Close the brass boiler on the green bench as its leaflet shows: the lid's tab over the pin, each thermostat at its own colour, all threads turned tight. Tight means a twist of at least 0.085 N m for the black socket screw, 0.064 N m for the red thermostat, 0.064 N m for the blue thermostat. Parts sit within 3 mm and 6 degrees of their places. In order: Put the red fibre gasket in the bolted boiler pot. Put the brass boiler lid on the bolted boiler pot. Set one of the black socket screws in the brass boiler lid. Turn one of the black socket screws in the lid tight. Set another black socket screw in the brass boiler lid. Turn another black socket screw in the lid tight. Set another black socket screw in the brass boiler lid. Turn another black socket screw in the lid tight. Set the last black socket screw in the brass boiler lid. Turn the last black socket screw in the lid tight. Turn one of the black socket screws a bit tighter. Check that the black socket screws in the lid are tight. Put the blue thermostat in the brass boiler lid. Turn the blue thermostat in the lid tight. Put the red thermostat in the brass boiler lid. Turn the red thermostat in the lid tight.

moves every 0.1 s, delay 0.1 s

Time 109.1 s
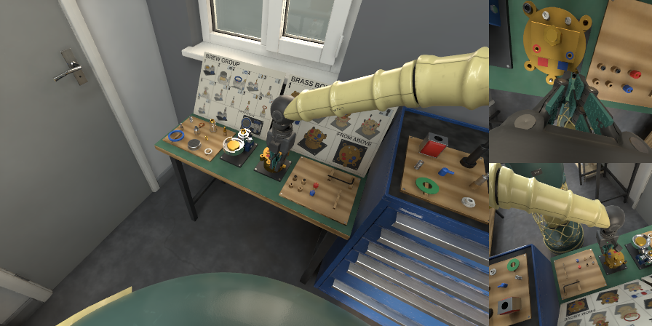C549 R530659392500600500581500441009e602538320

hold
R500495500
R500487500500500500517
R503481500500496500500
R507479500500490500500
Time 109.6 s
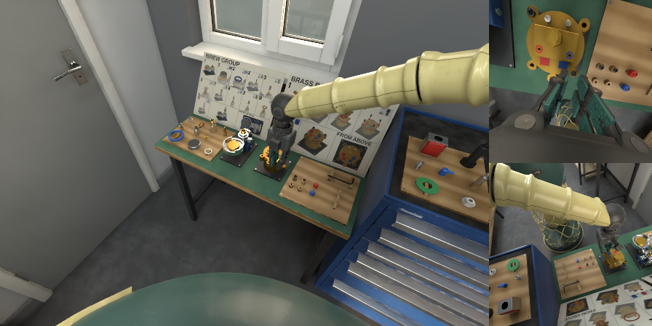C549 R530656392500600500581500442027e602537319

R509484500499482500500
R507491500499474500500
R505496500500469500500
R506497500500468500500
R507498500500468500500
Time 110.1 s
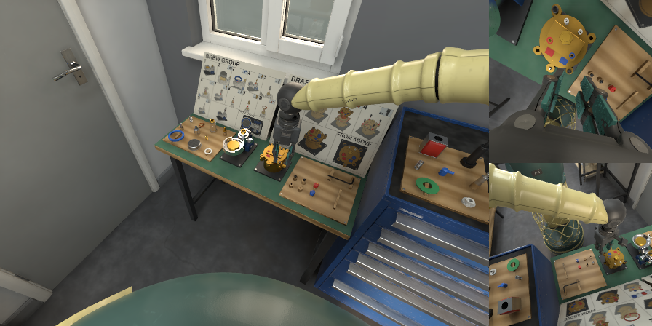C549 R534649392500600500598500481032e608536316

R508499500500468500500
R508500500500468500500
R507500500500468500500
R508501500499468500500
R508502500499469500500
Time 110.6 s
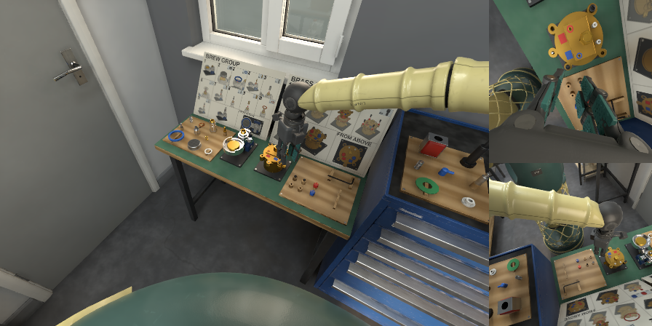C549 R538649392500600500591500541032e614542314

R507504501500469500500
R506505500500468500500
R506506500500468500500
R506508500500469500500
R506518500500478500500
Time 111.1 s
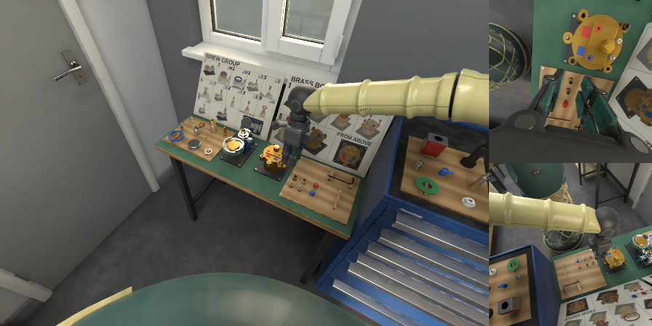C549 R542652392500600500552500585032e619547313

R506532500500490500500
R504535500
R502527500
R501514500
hold
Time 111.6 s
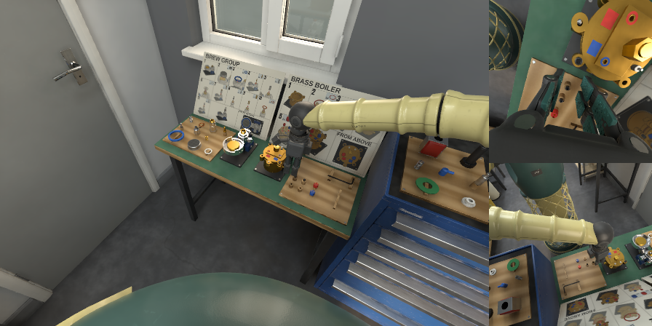C549 R544666392500600500539500592033e620557314

hold
hold
R499501500500500500486
R499507500
R499513500500501501500
R499515500
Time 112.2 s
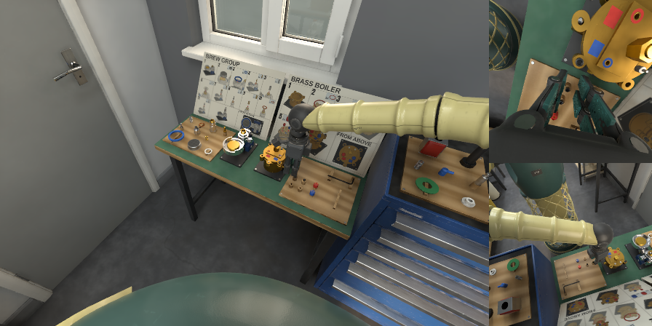C549 R544668392500600500539500592018e619558315

R499513500
R499507499
hold
hold
R501500500500500500482
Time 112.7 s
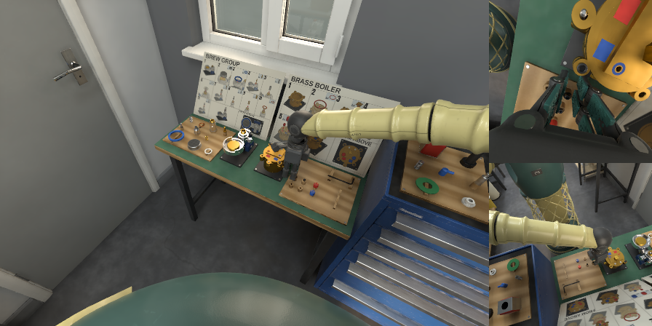C549 R544673392499600500540500592018e619561315

hold
hold
hold
hold
hold
R500490500
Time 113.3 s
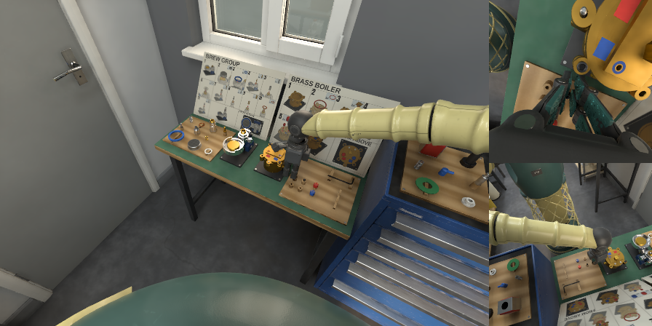C549 R544673392499600500540500592009e619561315

R500479500
R500466500
R498458500500499500500
R493456502500495500500
R488464503500489499500
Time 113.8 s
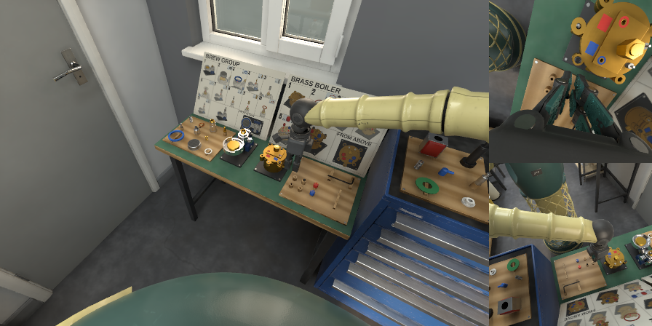C549 R544659392499600501539500592009e621553313

R486478504499480499500
R487489504499471500500
R486495504500467500500
R485497505500467500500
R483499505500467500500
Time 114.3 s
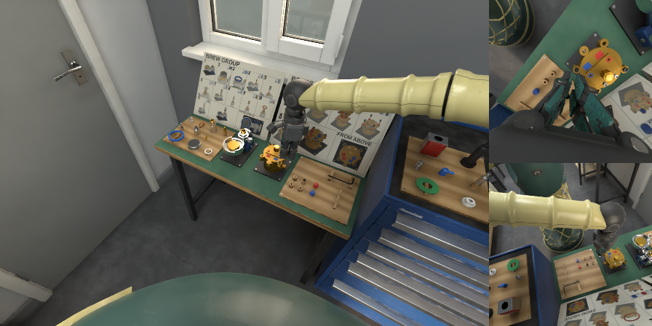C549 R537648394500600500498500600009e617550314

R482500505500467500500
R482500505500467500500
R482499505500467501500
R482500505500467501500
R482501505501466500500
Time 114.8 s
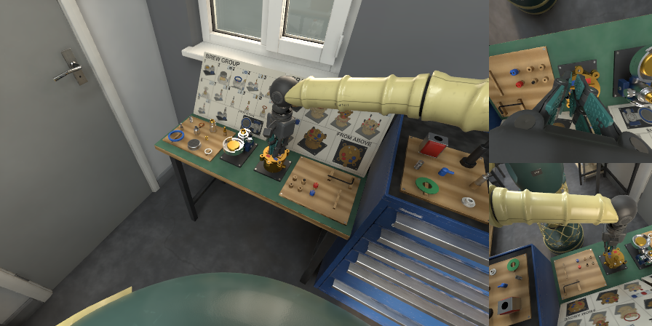C549 R528648397500600500440500580009e611554319

R482500505501467500500
R483501504500467500500
R486504504500469500500
R488508504500474500500
R491513503501485500500
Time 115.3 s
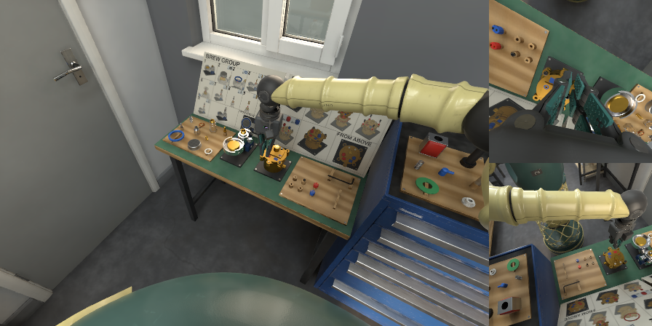C549 R519649400500600500405500530009e605559323

R494515501501495500500
R497510500
hold
R500500500500500500500
hold
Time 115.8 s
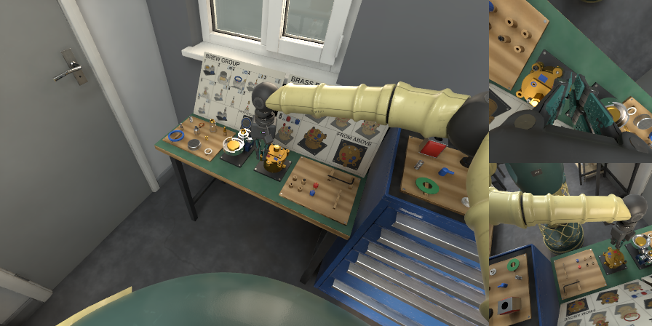C549 R516654401500600501401500517009e603563324

hold
R500501500
R500502499499499500500
R500503499
R500504500
R500505500
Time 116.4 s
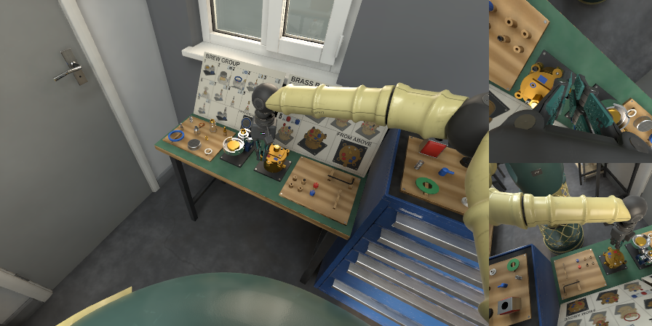C549 R516655400500600499401500516009e603563325

R500506500
R500505500
R500503500
R500502500
R499503500
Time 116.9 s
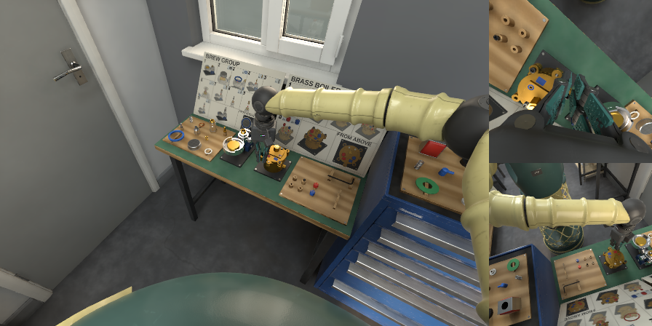C549 R516658400500600499401500516009e602565325

R499503500
R500503500
hold
hold
R496502501500522500500e491489503
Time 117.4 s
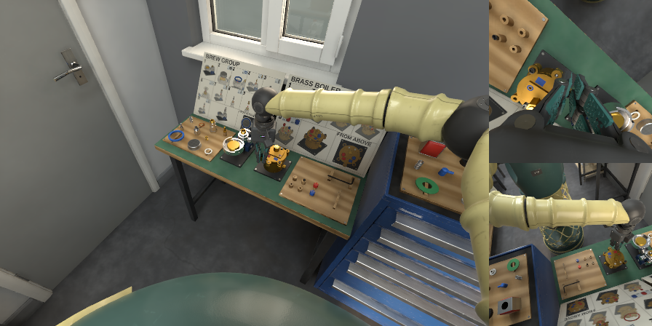C549 R516658401500600500401500516008e602565325

R492501502500543500500
R491501504500551500500
R492501505500552500500
R493501507500552500500
R495501508500553500500
